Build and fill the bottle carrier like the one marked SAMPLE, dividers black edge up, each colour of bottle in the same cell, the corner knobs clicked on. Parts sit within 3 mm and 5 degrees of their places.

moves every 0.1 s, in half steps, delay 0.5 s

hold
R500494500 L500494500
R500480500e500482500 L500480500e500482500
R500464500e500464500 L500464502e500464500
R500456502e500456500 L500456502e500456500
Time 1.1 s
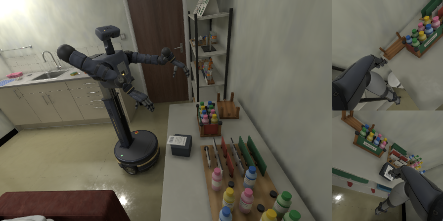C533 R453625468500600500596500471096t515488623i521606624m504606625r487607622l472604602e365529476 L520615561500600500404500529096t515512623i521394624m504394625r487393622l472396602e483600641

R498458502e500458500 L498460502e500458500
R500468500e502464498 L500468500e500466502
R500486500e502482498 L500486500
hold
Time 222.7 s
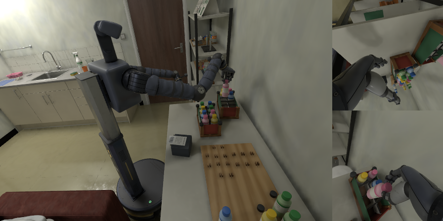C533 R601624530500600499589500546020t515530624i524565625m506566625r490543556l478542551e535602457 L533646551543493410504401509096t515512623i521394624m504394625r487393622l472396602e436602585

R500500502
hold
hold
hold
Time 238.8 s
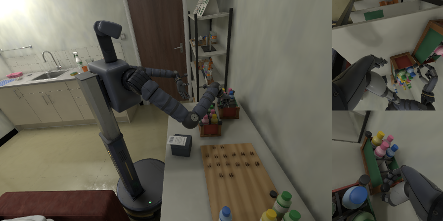C533 R587660500500600500581500558030t515524624i524569625m506569625r490541558l478541553e520625423 L533646551543493410504401509096t515512623i521394624m504394625r487393622l472396602e436602585

R500476500r500500502
R509484508r500500502
R518494513r500500502l500501501
R521502516
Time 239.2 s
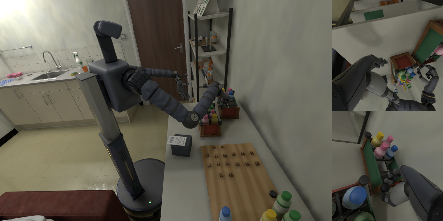C533 R587658500500600500581500559031t515524624i524570625m506570625r490541562l478539556e520624423 L533646551543493410504401509096t515512623i521394624m504394625r487393622l472396602e436602585

R519504516
R511508508r500499501
R504512503
R500520500
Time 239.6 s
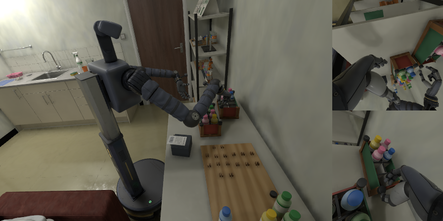C533 R589654502500600500581500558031t515524624i524570625m506570625r490541565l479539559e522623425 L533646551543493410504401509096t515512623i521394624m504394625r487393622l472396602e436602585

R498528498
R500538498
R502544498
R500546498
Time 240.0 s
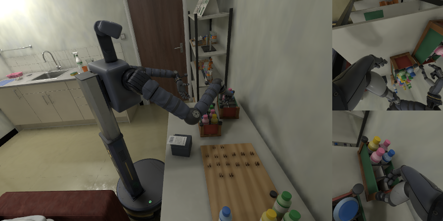C533 R592656504500600500581500559031t515523624i524570625m506570625r490540566l479539559e523623428 L533646551543493410504401509096t515512623i521394624m504394625r487393622l472396602e436602585

Rt501501501
hold
hold
R500528498
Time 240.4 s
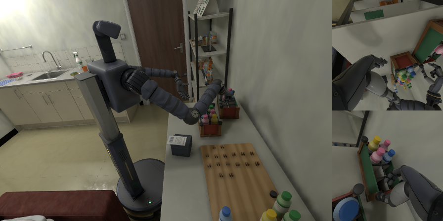C533 R591656504501600501581499558032t514523624i524570625m506570625r490540566l479539559e523623429 L532645551543493410503400509096t515512623i521394624m504394625r487393622l472396602e436601585

R500510498
R502500498
R500490498t502499501
R489488492
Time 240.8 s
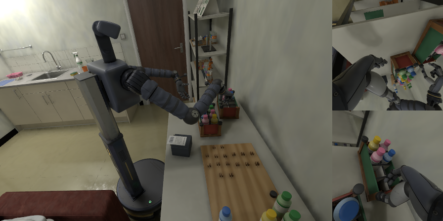C533 R591656504500600500581500559032t514523624i524570625m506570625r490540566l479539559e523623429 L532645551543493410503400509096t515512623i521394624m504394625r487393622l472396602e436602585

R478490486t500499500
R477498483t499500499
R480504486
R489514492
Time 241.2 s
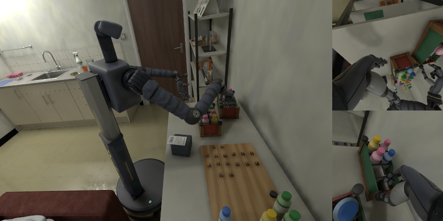C533 R592656504499600499581501559031t515523625i524570625m506570625r490540566l479539559e523623428 L533646551543493410504401509096t515512623i521394624m504394625r487393622l472396602e436602585

R496522497
R498522500
R498520502
R500512500
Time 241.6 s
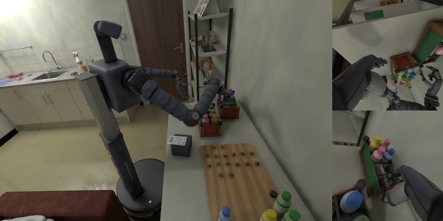C533 R587655501500600500581500559032t515523624i524570625m506570625r490540566l479539559e521623423 L533646551543493410504401509096t515512623i521394624m504394625r487393622l472396602e436601585

hold
hold
hold
Rt500504500i500496500m500495500
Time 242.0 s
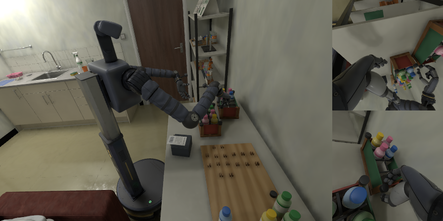C533 R587659500500600500581500559031t515523624i524570625m506570625r490540566l479539559e520625423 L533646551543493410504401509096t515512623i521394624m504394625r487393622l472396602e436601585

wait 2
Rt500503500i500496500m500495500
Rt500503500
Ri500501500m500498500
Rt500501500i499500500
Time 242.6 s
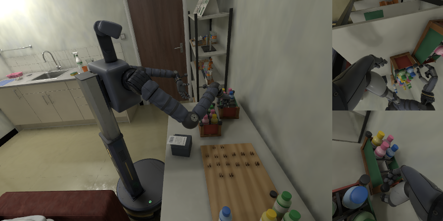C533 R587660500500600500581500559028t515525624i524568625m506568625r490540566l479539559e519625423 L533646551543493410504401509096t515512623i521394624m504394625r487393622l472396602e436602585

Rr500501498l500500499
Rt500502500i500497500m500498499l500500498
Rr500500497
Rr500500498
Rl501500499
Ri499499499
R498498500
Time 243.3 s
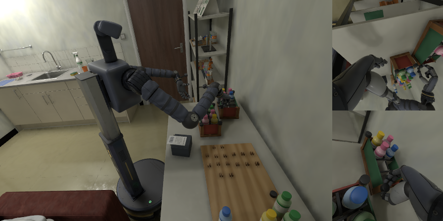C533 R587660500500600500581500559022t515528624i524566626m506564625r490541564l478539558e519625423 L533646551543493410504401509096t515512623i521394624m504394625r487393622l472396602e436602585

R498494500t500502499
R500488500i500498500
R500484500m500497499
R498482500
R498486500
hold
Rt500501500
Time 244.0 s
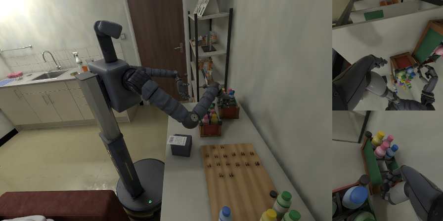C533 R587659500500600500581500559022t515528625i523566625m506565626r490540563l479539557e520625423 L533646551543493410504401509096t515512623i521394624m504394625r487393622l472396602e436602585

hold
Rt499503501i500495500m500496501r500500503l500500503
hold
Rt500503500i500495500
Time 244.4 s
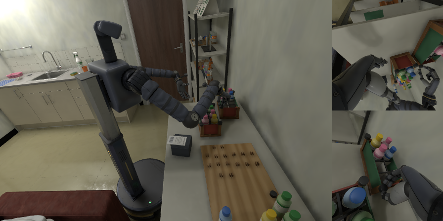C533 R587656500500600500581500559018t516529624i524564625m506562625r490540563l479539557e520624422 L533646551543493410504401509096t515512623i521394624m504394625r487393622l472396602e436602585

Rt500505500i500495500m500495500
Rt500505500i500495500m500494500
Ri500495500
Rt500505500i500500499m500495500
R501492494500504500500t500494500i500507499m500510500
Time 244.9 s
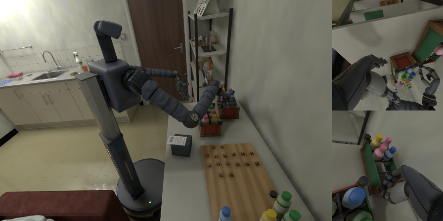C533 R587656500500600500581500559012t515532625i524560625m506559626r490540565l479539559e520624422 L533646551543493410504401509096t515512623i521394624m504394625r487393622l472396602e436602585

R504468480500510500500t500485500i501518499m500519500
R507446461500518500500t500482500i500518500m500521500
R512440435500528500500i499511500
R516444413500534500500i499503500
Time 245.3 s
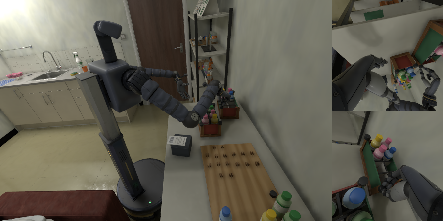C533 R587656500500600500581500559004t515536625i524557626m506554626r490540566l479539560e520624422 L533646551543493410504401509096t515512623i521394624m504394625r487393622l472396602e436602585

R518452406500536502500
R518460404500538502500
R516464401500538500500
R515466397500538500500
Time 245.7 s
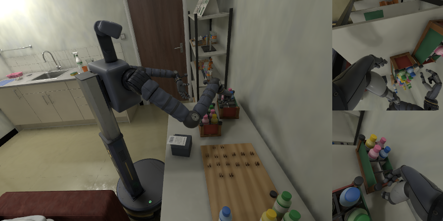C533 R588648494500600500587500550033t515523625i524573625m506571626r490540566l479539560e521621418 L533646551543493410504401510096t515512623i521394624m504394625r487393622l472396602e436602585

R515470395498536500500
R513472395498536500500
R511476394500536500500
R510478394500534502500
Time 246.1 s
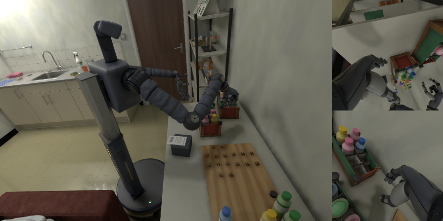C533 R592638473500600500597500523039t515520625i524574625m506574626r490540566l479539560e519616407 L533646551543493410504401509096t515512623i521394624m504394625r487393622l472396602e436602585

R510482392498532502500
R508486392498530500500
R506490391498530500500
R506492391498528500500
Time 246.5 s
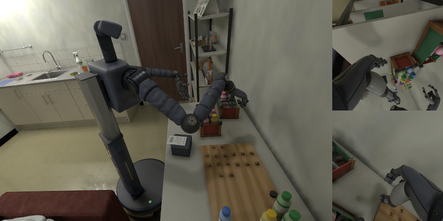C533 R595632453500600500600500499039t515520625i524574625m506574626r490540566l479539560e517612399 L533646551543493410504401509096t515512623i521394624m504394625r487393622l472396602e436602585

R504496391500526500500e479498480
R502500391500526500500
R502502391498524502500
R500506390498522502500
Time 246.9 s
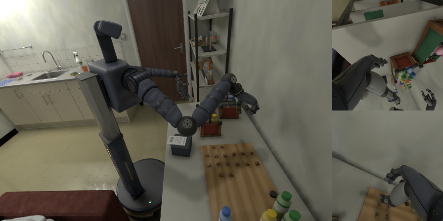C533 R597628426500600500596500472039t515520625i524574625m506574626r490540566l479539560e511610390 L533646551543493410504401509096t515512623i521394624m504394625r487393622l472396602e436602585

R498510392498520500500
R496512391498520500500
R496516391498518500500
R495520393498516500500
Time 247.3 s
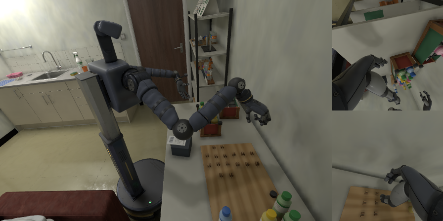C533 R598627405500600501589500455039t515520625i524574625m506574626r490540566l479539560e507610387 L533646551543493410504401509096t515512623i521394624m504394625r487393622l472396602e436602585

R493522393500514500500e490492488
R491524395498512500500e494488487
R491528395498512500500e498488491
R491532397498510498500e501486492
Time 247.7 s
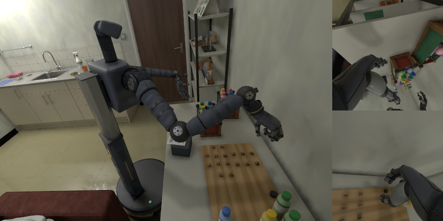C533 R598629377500600500580500440039t515520625i524574625m506574626r490540566l479539560e503611385 L533646551543493410504401509096t515512623i521394624m504394625r487393622l472396602e436602585

R490538401498508500500
R490544413498506500500
R493546438498504498500
R496540465
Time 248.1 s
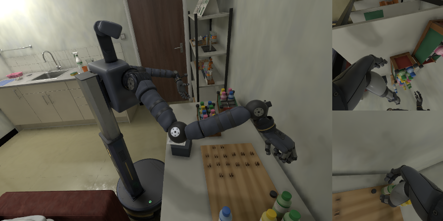C533 R597634356499600501574501433039t515520625i524574625m506574626r490540566l479539560e502609383 L533646551543493410504401509096t515512623i521394624m504394625r487393622l472396602e436602585

R498520487498502500500
hold
hold
R500500500
